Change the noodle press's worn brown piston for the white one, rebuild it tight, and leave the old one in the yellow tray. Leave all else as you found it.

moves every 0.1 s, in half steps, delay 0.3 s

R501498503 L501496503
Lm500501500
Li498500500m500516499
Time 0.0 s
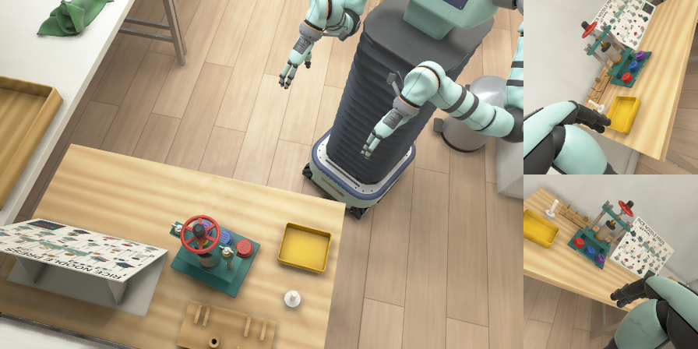C563 R530720439500600500432500427081t513490603i518589604m503590605e572728501 L583728390500600500568500573081t513510603i518411604m503410605e667709393

Li497500500m500537488
Li496500500m501547468
Li497500500m502535463
hold
Li499500500
Lm500501494
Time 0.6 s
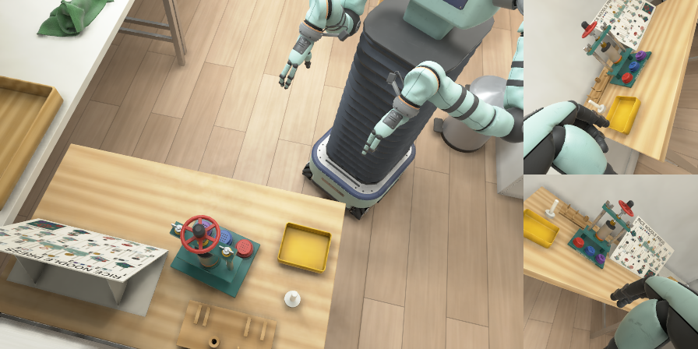C563 R530720439500600500432500427081t513490603i518589604m503590605e572728501 L582728390500600500568500573065t513510603i514411604m504455584e667709393

Lm500500496
Rm500499500 Lm500500497
Ri498500500m500484499
Ri496500500m500463488
Ri496500500m501453468
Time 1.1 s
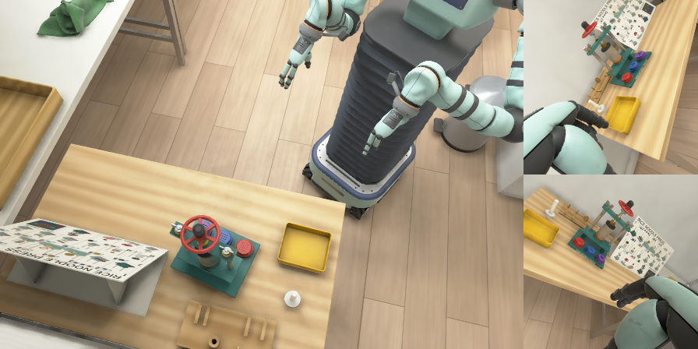C563 R530720439500600500432500427081t513490603i518589604m503590605e572728501 L582728390500600500568500573061t513511603i513411604m505463563e667709393

Ri497500500m502465463
hold
hold
Rm500498494
Rm500500495
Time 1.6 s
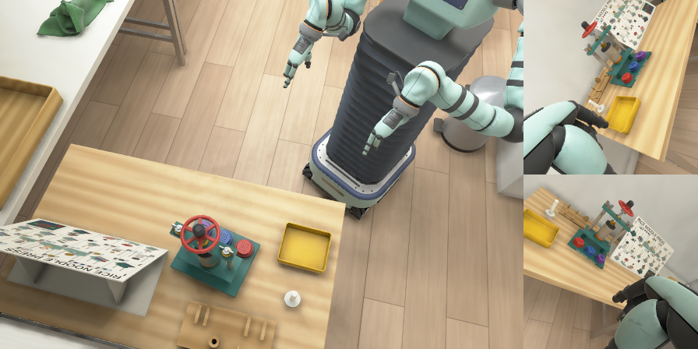C563 R530720439500600500432500427061t513490603i513589604m505538572e572728501 L582728390500600500568500573061t513511603i513411604m505464563e667709393

Rm500500497 B502499501
B508495504
B515491507
R493500500 L493500500 B523486511
B530482515
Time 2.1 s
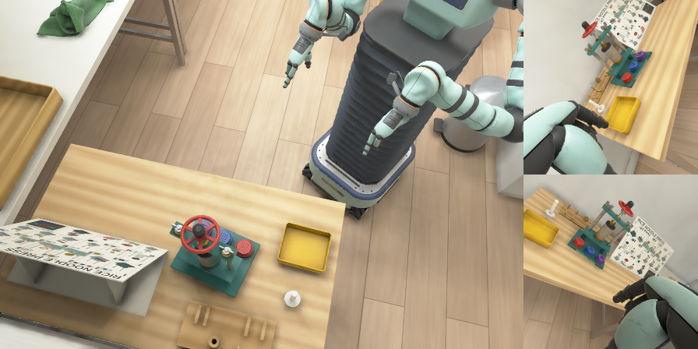C563 R530720439500600500432500426061t513489603i513589604m505536563e571728501 L583728390500600500568500573061t513511603i513411604m505464563e667709393

B536478518
B542475520
B548472523
B552469526
B555468527
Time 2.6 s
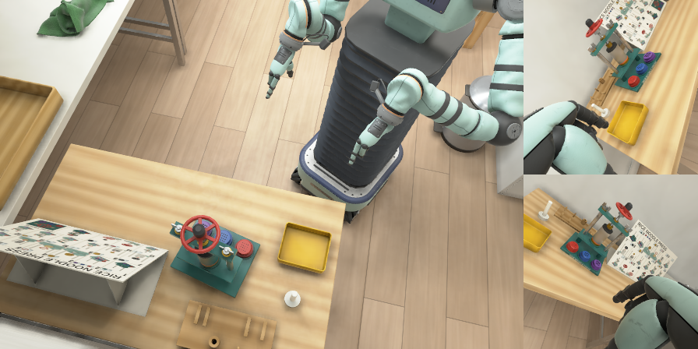C563 R515720428500600500436500423061t513489603i513589604m505536563e556727494 L570728382500600500564500577061t513511603i513411604m505464563e656709390

B557467528
B559465528
B559465529
B559466529
B557467528
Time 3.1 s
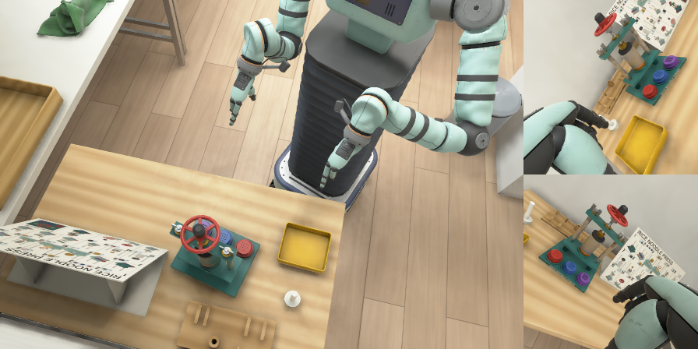C563 R490720406500600500444500417061t513489603i513589604m505536563e524727476 L549728365500600500556500583061t513511603i513411604m505464563e635709383

B554468526
B550470524
B546473522
B540476520
B534479517
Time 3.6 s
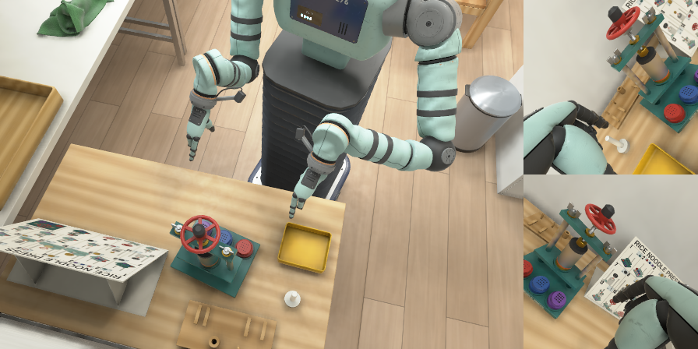C563 R463720377500600500454500411061t513489603i513589604m505536563e487728448 L527728344500600500546500589061t513511603i513411604m505464563e608709370

B527483513
B520488510
B513492507
B506497503
hold
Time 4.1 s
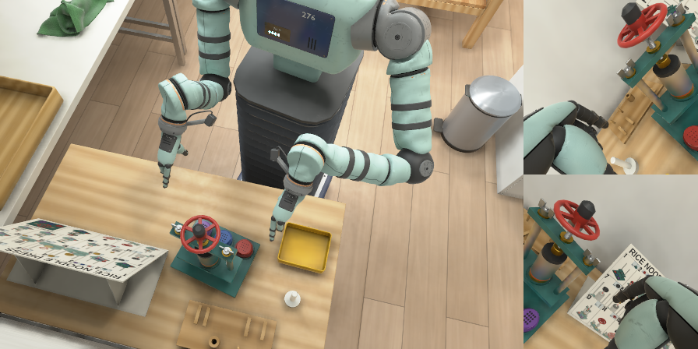C563 R451720362500600500459500409061t513489603i513589604m505536563e473728436 L517728332500600500541500591061t513511603i513411604m505464563e598709364

hold
hold
hold
hold
hold
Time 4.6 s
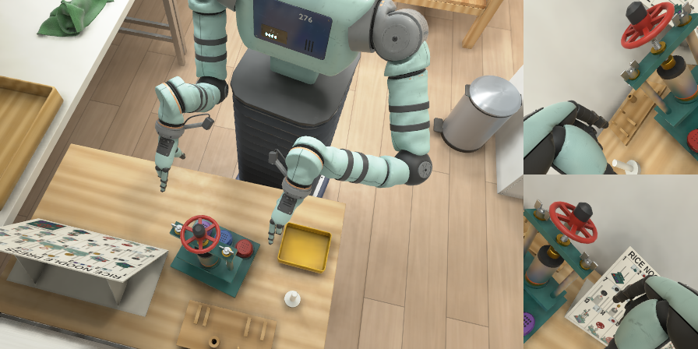C563 R451720361500600500460500408061t513489603i513589604m505536563e470728433 L517728331500600500540500592061t513511603i513411604m505464563e596709362

hold
hold
R500498486495494494500t500502501i500498501e473498496 L492490497502506508500t500498501i500502501
R499500466490486486500t500505501i500496501e446494494 L478486490504514515500t500495501i500505501
R498500450489482480500e424486494 L469484486507520522500
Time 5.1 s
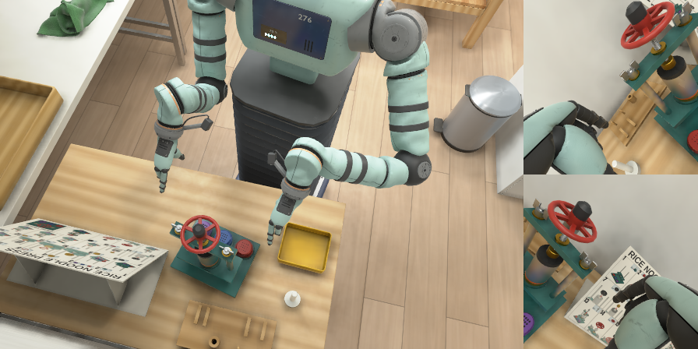C563 R451720360500600500460500408061t513489603i513589604m505536563e469727433 L516728331500600500540500592061t513511603i513411604m505464563e595709362

R496502442487478477500t500505501i500495501e412480493 L464480482509522526500t500495501i500505501
R496502442486478474500i500497500e414474495 L464480482510522524500i500504500
R497500447488480475500t500503500i500500499e425472492 L468480483509520523500t500497500
R499498458491482482500t500503500i500502499e454476490 L476482489508516520500t500497500
R500500471493488485500i500503498e481486489 L483488493507512515500
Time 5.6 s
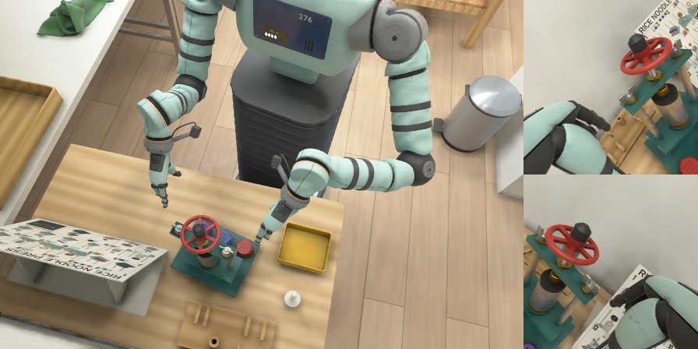C563 R451721348516598493474497403051t513495604i513580607m505536563e455725431 L509724327484598508553502584052t513505604i513417605m505464563e597708361

R500498486496494492500t500501499i500503498 L492490497t500502499i500502500
Rt500499500i500506499 Lt500499499i499500500
R499496502498500499500t500510501i500496500m500500499 Lt500499500
Rt500501500i500505498 L501498503i500499500
Ri500503498
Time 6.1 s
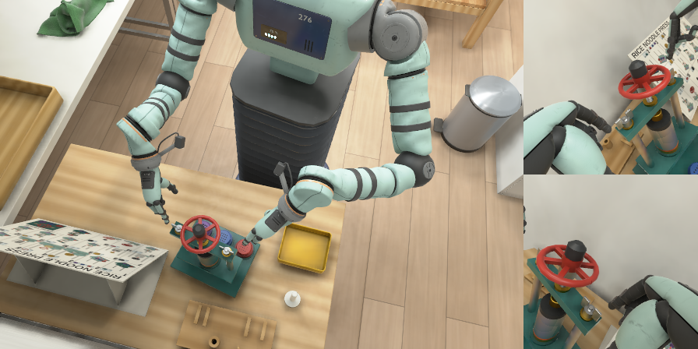C563 R451722339530595491485495401046t513499605i513577607m505536563e444720429 L503721324473595516562505578048t513503604i513421605m505464563e596706360

Rt500496499
R502496504m500500501 L501496503
hold
hold
R501496503t500505501i500503500 L501496503
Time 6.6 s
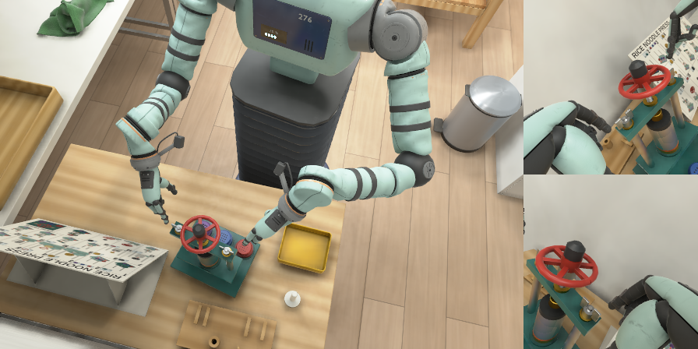C563 R451721339530595490485495401044t513500605i513577607m505536562e444720429 L503721324473595516562505578047t513501605i513420605m505464563e596707360

Rt500518501i500490501m500500498
Rt500499500i500503498m500500499
R508500496i500504498 L489500505
R520508485m500500501e490492493 L468506507499502502500
R525516481500502500500e489492495 L457514509
R523524484 L456520511500502500500
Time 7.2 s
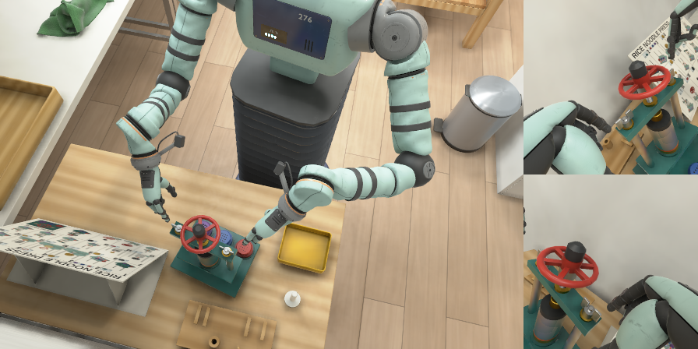C563 R451721339530595490485495401037t513506605i513575607m505536562e444720428 L503721325473595516562505578047t513501605i513420605m505464563e595707360

R520526489 L464524510
R515524496e501504506 L479526510
R512516501499500497500e490500508 L487520508501500503500
R514508505497500493500e490500508 L489510502503500507500
R514504507498500492500e494502508 L487504498504500508500
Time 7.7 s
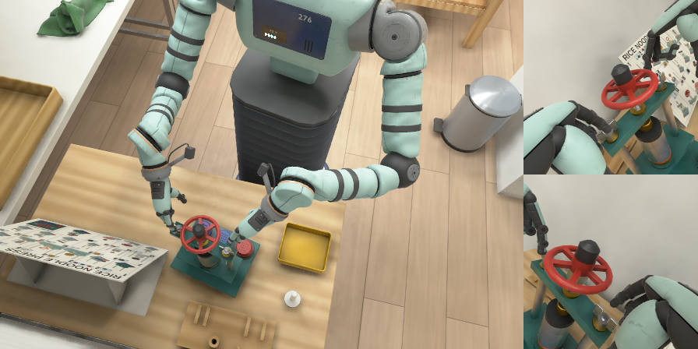C563 R457727335530595490484495401047t513499604i513580605m505536562e444720428 L493726326473595516563505577047t513501605i513420605m505464563e587709360

R512500511499500494500 L487500494504500505500
R509498511498500496500 L491498492503500502500
R508498513i500499500 L494498491
R508496513i500497501 L495496489
R505496513i500495501 L497498491
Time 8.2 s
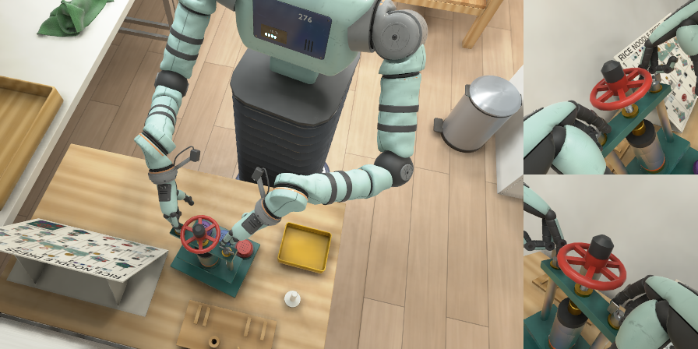C563 R460730335534593489484495401047t513499604i513581605m505536562e443720430 L489730326469593519563506577047t513501605i513420605m505464563e585711361

R503498514502498501500 L498498489498500499500i499496500
R501498516502500504500i501493501 L501496488497500498500
R500496517501500506500 L503496488496500495500i499495499
R498496518500500510500i501494501 L505496486494500491500
R493496517502500511500i500494501 L508496488492498490500
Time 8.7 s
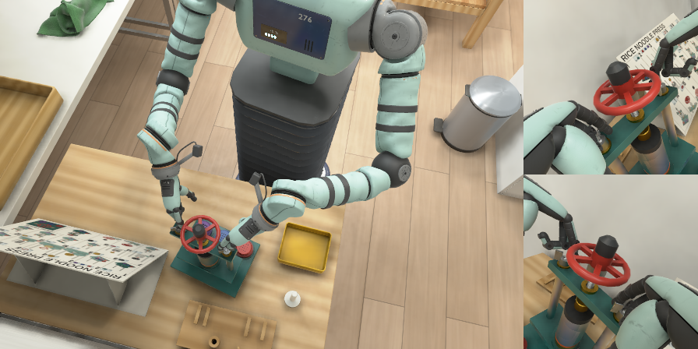C563 R462730338535593489484495401048t513499604i512583605m505536562e443722433 L488730323469593519563506577045t513501605i513423606m505464563e583710360

R490498515504500512500i499495501 L512496489491498492500
R492496509502500511500 L510496492493498493500i498497499
R497496505
Ri498498500 Li498499499
R499498502i498500500
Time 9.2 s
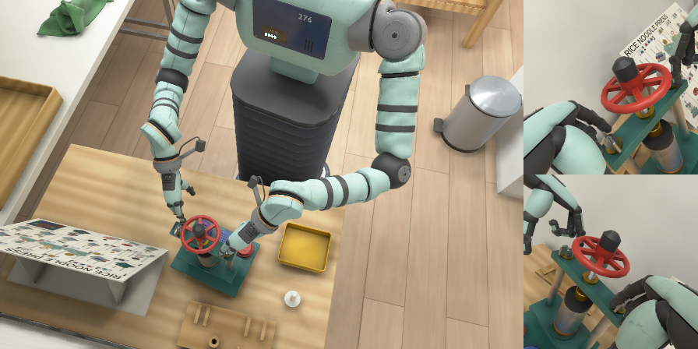C563 R460730342527596491484495401046t513499604i514578606m505536562e442722435 L490730320475596514564506577047t513501605i513419605m505464563e582708359

Ri498501500 Li499501500
Ri499502500
Ri499502499
Ri499503499 Li499502500
R496498502501502503500 L507498500498500499500
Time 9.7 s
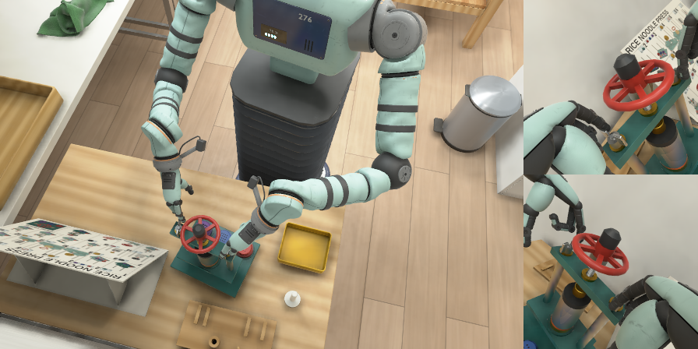C563 R460730343524597491485495401045t513499604i513576606m505536562e441722435 L490730319477596512563506577048t513501605i513418605m505464563e582707358

R489496505502502508500i499504499 L513496499495500494500
R483496503503502514500i499504499 L521496502491498489500i499502501
R479496495503502514500i499504499 L524496507489498488500
R479496488502500511500 L525496517492500490500i499503501
R482496480 L519498525i499504501
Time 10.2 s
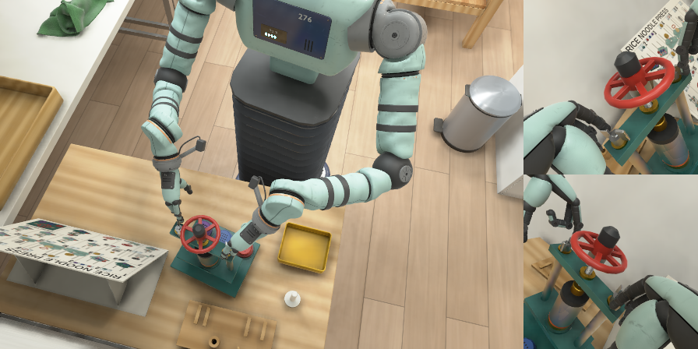C563 R458730343520598492484495401046t513499604i513578605m505536562e441721434 L492730319480597510564506577047t513501605i513419605m505464563e584707358

R491496474498500499500 L511498530502500501500i499505501
R501496474497500491500i499504499 L501498530507500507500i500506501
R511496476497500483500i500505499 L491498528511500512500i501506501
R520496482496500481500 L480498522513502516500i502506501
R524498490495500479500i501505500 L475496512515502517500
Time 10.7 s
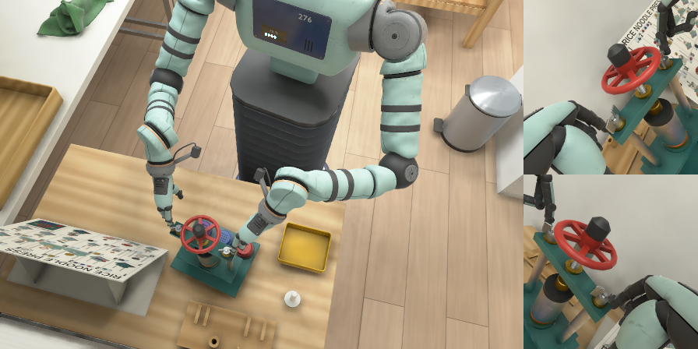C563 R453730338515599493485495401046t513499604i512578605m505536562e439719431 L497730323485599505564506577048t513501605i511418605m505464563e587708359

R528498502496498481500 L474496502513502516500
R527498514497498483500i502502500 L474498492509502511500i503499500
R522498520i503499500 L478498483505500506500i502497499
R515498527i503497501 L487498477501500503500i502496499
R506496531501500506500i503495501 L496496473495500497500i501494499
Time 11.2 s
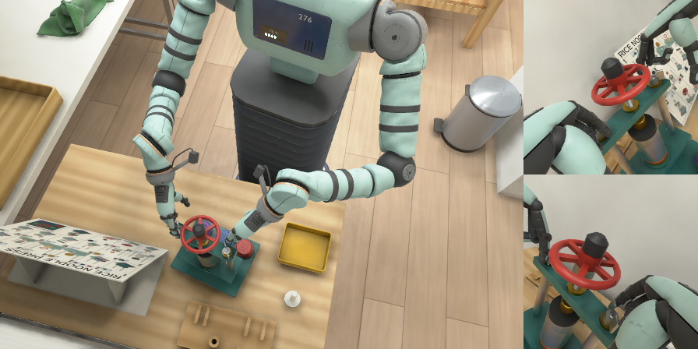C563 R459730335533594490484495401049t513499604i511585605m505536562e442720430 L490730327470594518564505577044t513501605i512426606m505464563e585710361

R497496529503500514500i502494502 L506496473491500489500i500493499
R487496525504500519500i501492502 L516496477489498485500i499492499
R479496520504500519500i499492502 L523496487487498484500
R476496510504502519500i499493501 L528496498485498483500i498495499
R474496499505502518500i499495500 L529496508487498487500
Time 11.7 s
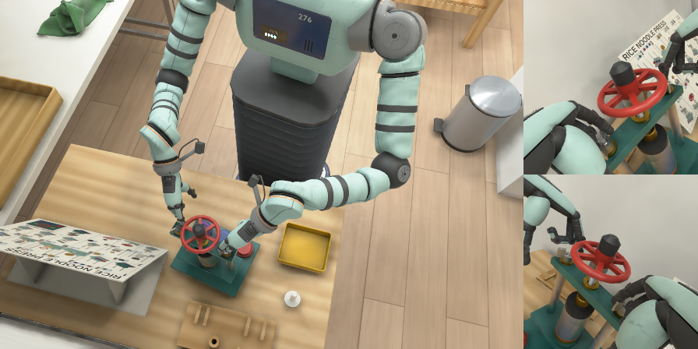C563 R461730341529595490484495401049t513499605i515585605m505536562e441722434 L489730320474595516564505577045t513501605i515423606m505464563e582707358

R475496487503502514500i498497500 L528496516492498490500i497500500
R483498479 L520496524i497502500
R491496474498500499500i498502499 L511498530502500501500i498505501
R499498473498500492500i497504499 L500498532506500509500i499506501
R510498475499500484500i497506499 L490496529510500514500i500508502
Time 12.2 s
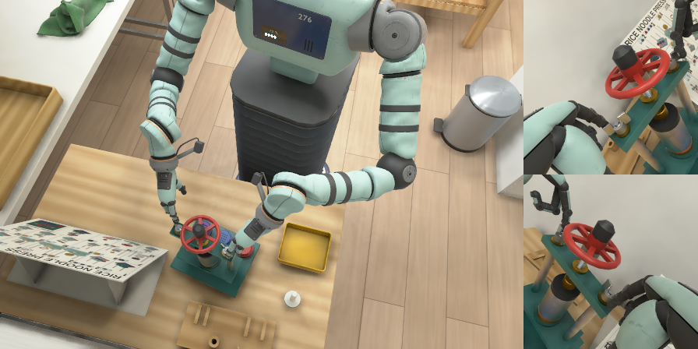C563 R455729342514599493484495401044t513499604i515575606m505536562e439720433 L495729320485599506564505577050t513501605i514414604m505464563e585707358

R518498481496498481500i498508499 L481498521513502516500i501508502
R524498490496498478500i500508499 L475498512515502517500i502507502
R527496499495500479500i501507499 L473498504514502515500i503505501
R529498510497500483500i502505499 L474498492509502511500
R525498520498498489500i503502500 L478496483504502508500i502499500
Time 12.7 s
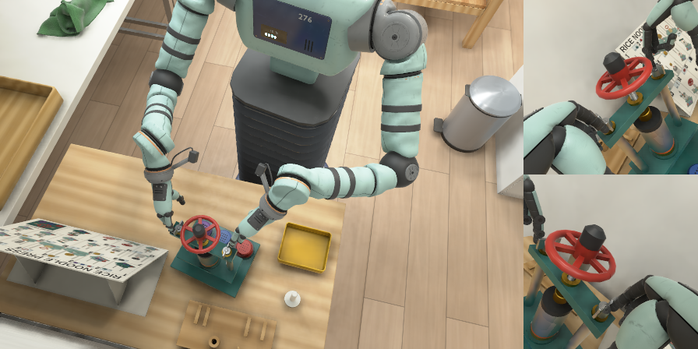C563 R455730335523597491484495401045t513499604i510576606m505536562e440718429 L494729327477597512563506577047t513501605i510419605m505464563e587710361

R518496527499498497500 L485496475501500503500i502497500
R507496532501500506500i503497501 L496496473496500495500i501495500
R496496531501500513500i502495502 L505496475491500489500i501493499
R486498527503500517500i502493502 L515496479487498487500i500493499
R480496518505500521500i500492502 L525496485485498483500i499493499
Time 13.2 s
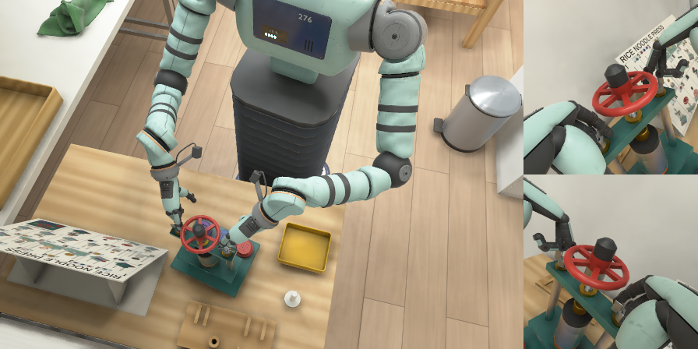C563 R462729338535593489484495401050t513499604i512586604m505536562e442721432 L488729324468593519563506577044t513501605i513427606m505464563e583709360

R476496510504502522500i499492501 L529496496485498483500
R474496499502502518500i499494501 L530496506489498485500i498497499
R479496495503502514500 L525498510492498490500
R489496498i498499500 L514498507i497502500
Li497504500
